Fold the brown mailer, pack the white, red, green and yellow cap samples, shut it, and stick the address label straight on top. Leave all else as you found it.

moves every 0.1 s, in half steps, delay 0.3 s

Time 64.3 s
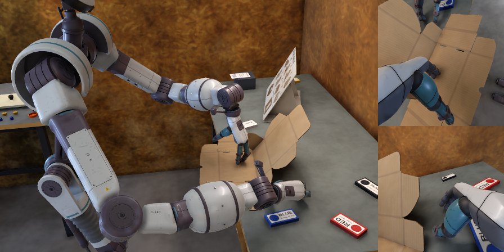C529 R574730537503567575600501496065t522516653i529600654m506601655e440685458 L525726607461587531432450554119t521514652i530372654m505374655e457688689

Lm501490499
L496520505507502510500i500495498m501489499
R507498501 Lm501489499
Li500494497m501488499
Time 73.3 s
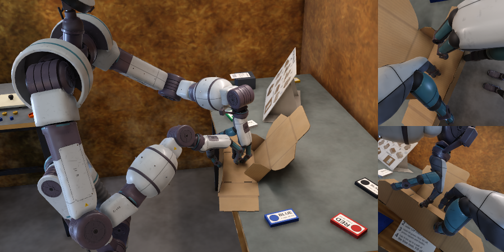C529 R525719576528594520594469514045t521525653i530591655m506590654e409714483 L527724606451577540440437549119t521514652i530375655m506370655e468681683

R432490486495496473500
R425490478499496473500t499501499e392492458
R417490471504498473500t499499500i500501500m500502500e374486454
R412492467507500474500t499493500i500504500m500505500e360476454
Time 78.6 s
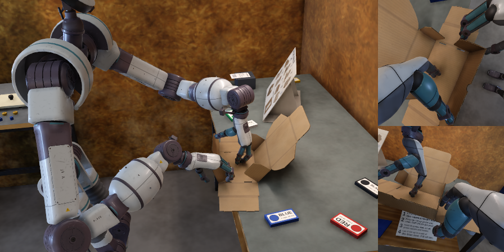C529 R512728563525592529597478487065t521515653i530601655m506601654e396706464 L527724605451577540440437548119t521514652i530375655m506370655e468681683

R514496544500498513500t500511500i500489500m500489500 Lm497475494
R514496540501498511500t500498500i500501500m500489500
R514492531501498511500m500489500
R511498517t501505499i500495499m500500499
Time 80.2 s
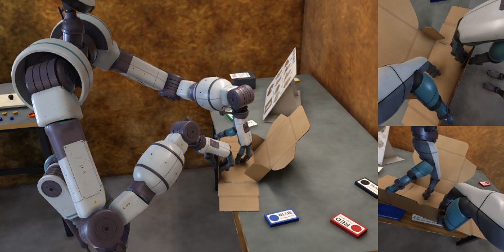C529 R515724576503595531600500492005t522547650i530572653m506571651e418709476 L527724606451577540440437548119t521514652i530375655m506370654e468681683

R506450486t501501499m500503500e526484489
R505446484t500497500i500505501m500505501
R503454485t499486502i500512502m500511502
R503468492t499481503i500516502m500515503
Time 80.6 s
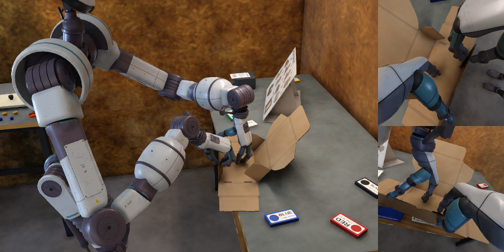C529 R516717575503595531600500492011t522543650i530574652m506575651e421708476 L527724606451577540440437548119t521514652i530375655m506370654e468681683

Rt500480503i500517502m500516503
R504498500t500483502i500515501m500515502
Rt500486501i500513501m500513501
Rt500487500i500512500m500512500 L497512506t500496501i500501500m499497499e511490499
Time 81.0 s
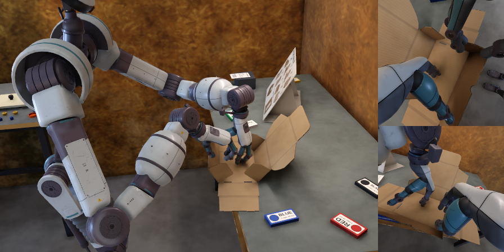C529 R516708573503595531600500492038t521530652i530588654m506588653e424705473 L527724606451577540440437548119t521514652i530375655m506370654e468681683

Rt500488500i500512500m500512500 L497488506t500493502i500504500m500505500e517478502
Rt500488500i500512500m500512500 L498464505t500490501i500507499m500511500
Rt500488500i500512500m500512500 L501440502t500490501i500504499m500514501
Rt500488500i500511500m500511500 L497436506500498500500t500489500i500502498m500512500
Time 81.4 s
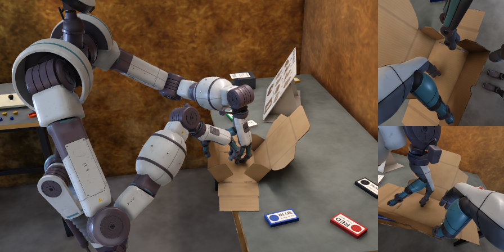C529 R516708573502595531600500492072t521512653i530605655m506605655e425705473 L526723606451577540440436548119t521512652i530378656m506368654e468681684

Rt500488500i500511500m500511500 L488444515494496494500t500490500i500503499m500510500
R499500498497496504500t500489499i500510499m500511500 L483462532486492487500t500490499i500507499m500511500
R503494496494488506500t500492499i500507499m500509500 L477482546479488482500t500490499i500510499m500511500
R505488493489478508500 L473494552474484477500t500490500i500511500m500511500
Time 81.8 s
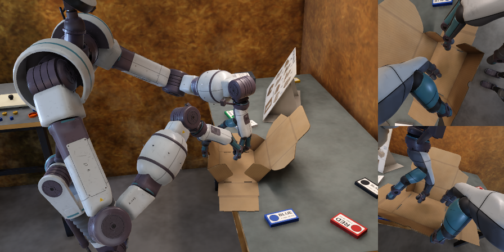C529 R516708573503595531600500492103t521497653i530620655m506619655e425705473 L526712607449576541440435547095t521499654i530384655m506383654e471676685

R505484488486470512500 L472498553474484476500t500496500i500505500m500505500
R504480486483464516500 L471496552475486475500t500496500i500506500m500505500
R503480485483464516500 L471498552475486475500i500502500m500501500
R504480486482464514500 L471498552473484474500t501487499i500509499m500504499
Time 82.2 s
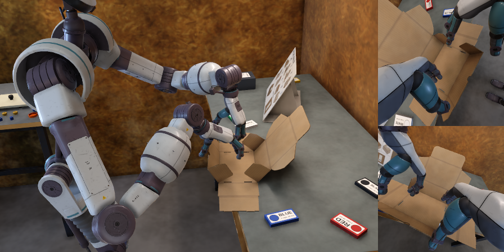C529 R517706571496597526600504502119t521487652i530629654m506630655e429702472 L522708615458587525428452550070t521487653i529396654m506397654e461677699

R504480486482464514500 L470500554473484474500t500499500i500502500m500501500
R504480491483464516500 L470500554474486473500t500494500i500505500m500503500
R507486496483466518500 L468504551475486475500t499505501i500497501m500500501
R513500511480472522500 L466508543477486474500
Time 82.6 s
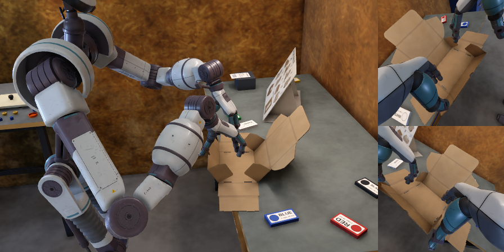C529 R517702568482598511596515526119t521487652i530629654m506630655e440694469 L517707624474596504416475549058t522480653i529402654m506400654e441678716

R519518531477480526500e580472553 L464516535477484474500m500499500e377468558
R522532545476486528500e587460558 L462522527481486472500t500502500
R523536551476490528500e589448553 L460528519482486471500
R524534550477492526500e584442553 L461528512485486472500
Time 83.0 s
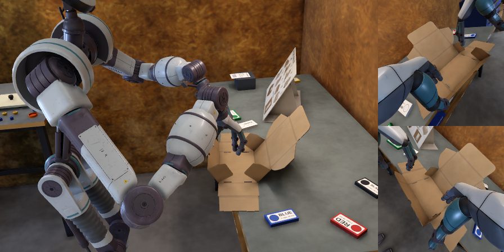C529 R518700567469595494585531542119t521487652i530629654m506630655e453687471 L512708633492599487409499542062t521483654i529401655m506401655e417674731

R520536546481492524500e575444553 L460532510486486473500
R518534543483492523500e568444552 L461530507486488473500
R517532536485494519500e558448546 L459534508486488473500e380530473
R513532529489496513500e544458536 L457536509485486472500e367542455
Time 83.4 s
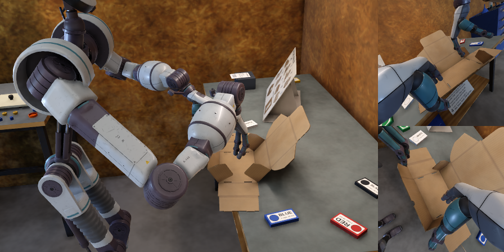C529 R522706577452585476574553542119t521487652i530629654m506630655e470678482 L506712636513596476407521532063t521484653i529400655m506400654e394671738

R509534518493498508500e527470522 L455538510484484470500e351558427
R503532510497498504500e515480508 L453540509485484467500e339570397
R501530502e504490500 L453540509485482467500e339570375
R499530498e499502498 L453542509486482469500e352564361
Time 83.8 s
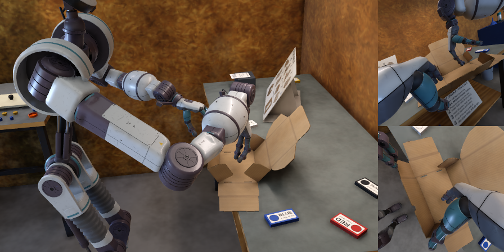C529 R524713583443575466564566538119t521487652i530629654m506630655e482667491 L499718637533589468411541521063t521484653i529400655m506400654e371676734

R499532498500500500500 L461538507486484473500e379550369
R500532500 L472532506489488479500e414536394
R503530501 L484520504493492486500e451522429
R501530502 L492512502e476512463
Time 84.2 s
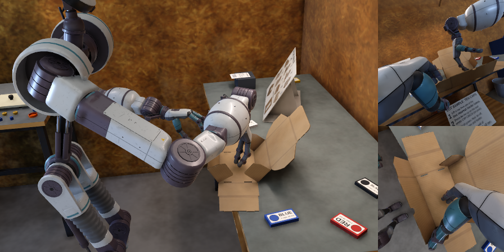C529 R525718584442574465563567538119t521487652i530629654m506630655e484665493 L490724639555576464420560506063t521484653i529400655m506400654e341688713

R500526500 Le493504488
R496524497i500503499m500503499
Ri500506498m500505499
Ri500508497m500507499
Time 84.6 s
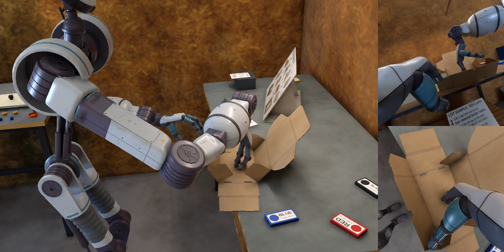C529 R525723584443575466564566539119t521487652i530626655m506627655e483666493 L487727640563569463426567499063t521484653i529400655m506400654e328693698

Ri500510497
Ri501511496m500509499
Ri501512496
Ri501513496m500510499 L505498502
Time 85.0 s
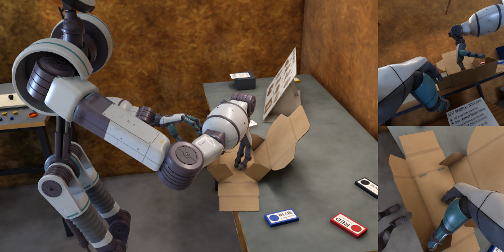C529 R525723585445576467565564540118t521487652i529624655m506626655e483667492 L487727640562569463426567499063t521484653i529400655m506400654e328693697

Rt500499500i501512496m500511499 L508498503
Ri501513495
R496520497m500512498
Ri501512496
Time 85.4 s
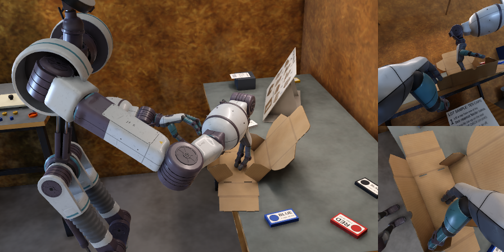C529 R525723584445577467565564540118t521487652i530625655m506627655e482667492 L487727640562569463426567499063t521484653i529400655m506400654e328693697

Ri500510497m500513498
Ri500508497m499514498 L506502499t500501500i500499500m500499500
Ri500506498 L520522499497498495500
Ri500505499m499515498 L537544497494496489500
Ri500503500 L555560493493496486500
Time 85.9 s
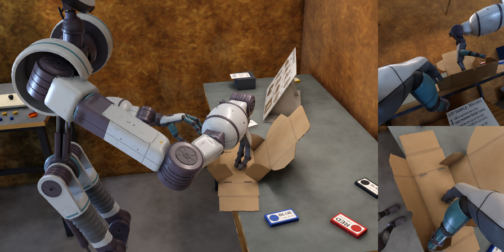C529 R525723584445577467565564540119t521486652i530626654m506627654e483667492 L488727640562569463426567499063t521484653i529400655m506400654e329693698

Ri500501500m500516498 L566558492492496489500
Ri501500500m500517498 L571530492495496498500
Ri500498500 L570496495499496507500
Ri500496501m499519497 L570474495505496518500
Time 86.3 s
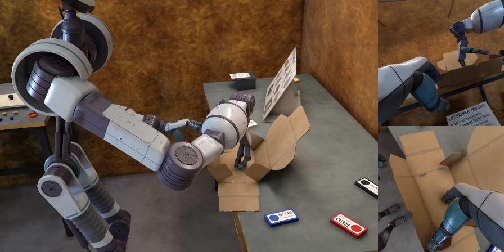C529 R525723584445577467566564540119t521486652i529625654m506627655e483667492 L495735639568563462431572495065t521484653i529399655m506399654e332700689

Ri500495502m499520497 L568476491506498524500e581508546
Ri500501500m499521496 L559478487505500531500e590498563
Ri500507499m499521496 L544478481505504536500
Ri500508498m499522496 L533476480507506539500i501498500
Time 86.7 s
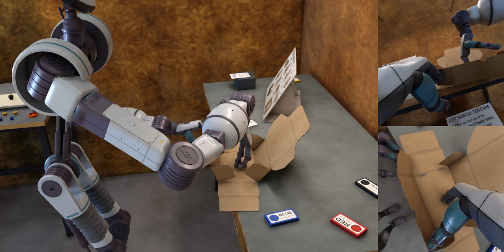C529 R525723584445576466566564539118t521486652i530622655m506626655e483667492 L509735637565567464427568493064t521485653i529401655m506400654e344707688

Ri500507498m499523495 L527474479507506539500
Ri500507498m499523496 L523476479505508540500i501498500
Ri500508497m499523495 L519478476505508540500i501498500
Ri500508497m499524495 L519478472505508540500
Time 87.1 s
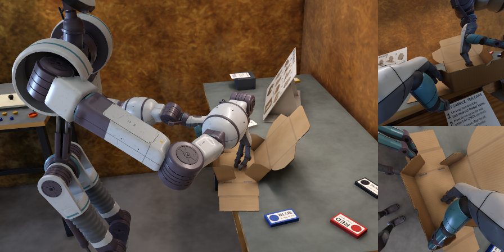C529 R525723584445576466565565539119t521486652i530624655m506627655e483667492 L516731634546582466412548498064t521485653i530400655m506399654e363705702

Ri500509497 L516480462504506541500t500499500i500501500m500501500
Rm499525495 L515484460503506537500t500495500i500505500m500505500
Ri500510497 L513488459502506529500t500492500i499509500m500508500
Ri500510496 L510494459501504520500t500489500i500510500m500510500
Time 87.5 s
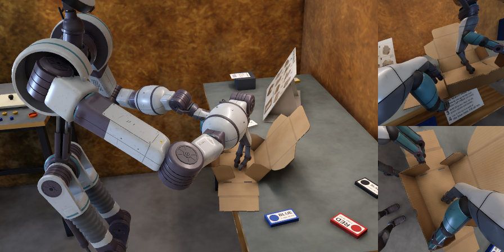C529 R525723584445576466565565539119t521486652i530626655m506628654e483667492 L517727628521592468403523503065t521485653i530399655m506399654e385699713

Rm499525494 L508496455500502513500t500489500i500511500m500511500
Ri501509497m499525494 L510496459500502509500t501502500i500511500m500511500
Ri501509497m499526494 L512494467500504509500i500499500m500511500
Ri501510496 L510496481t501494499i500502499m500499500
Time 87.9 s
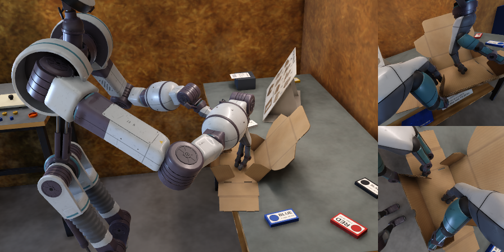C529 R525723584445576466565565539119t521486652i530628654m506629655e483667492 L518725620503595469400505506048t520477654i530409655m506409654e402699712

R499524498497500506500 Lt502477496i500507498m500500499
R496526497499500503500m498526493 Lt503465491i500519495m500503497
R493528495504500495500 Lt503467490i500520494m500508497
R488532490510500488500m498527493 Lt502475492i500518494m500510497
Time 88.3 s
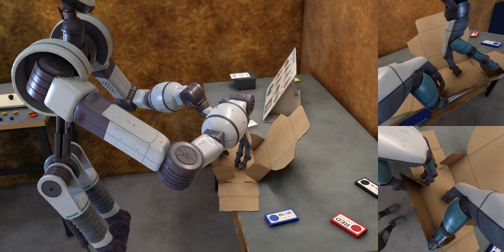C529 R525723584445576466565565539119t521486652i530629654m506629655e483667492 L518724615498595469400501508041t521477653i530413655m506417654e409702707

R485534488512500485500 Lt502485495i500513496m500508498
R485536488512500485500 Li499514496m500506499
R487536489511500487500i499500500m499528493 Lt502484495i499515496m500505500
R491534491507500492500i500498501
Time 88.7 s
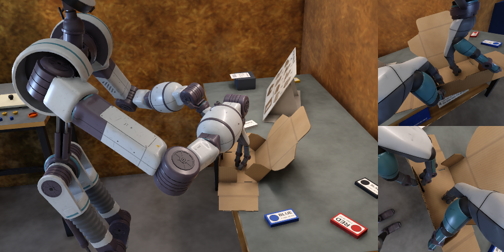C529 R524724584453584471572555543119t521486652i530632653m505629655e480668487 L518724615498595469400501508006t522452649i530428651m506425651e408702707

R493532495505500497500i500497501 Lt502486496i500513496
Rm499528493 Lt501490498i500510498m500502501
Lt501496500i500506499m500500501
Lt500500501i501503499m500498501
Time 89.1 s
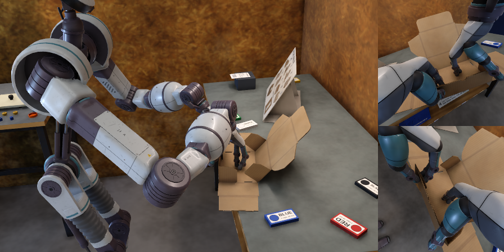C529 R522726582466592478579540547119t521486652i530631653m506629654e473671478 L518723615498595469400501508003t521453650i529429653m506430651e409702707

Lt500502501i501501500m500497501
Lt500503501i501500500m500496502
Rm500529492 Lt500503500i500499500
Lt501500500i500500501m500500501
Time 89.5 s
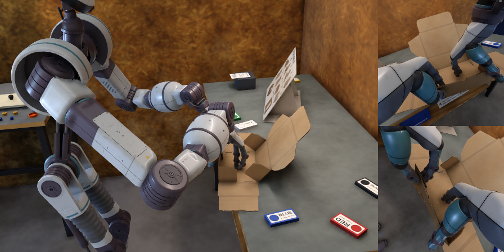C529 R522727582468593480580538547119t521486652i530629653m505629654e471672476 L518723615498595469400501508006t520456652i530430653m506429652e409701707

Lt501499500
R502524499 Lt501499500m500501500
Lt501499500i500500499
L507498501t500499500i500500499
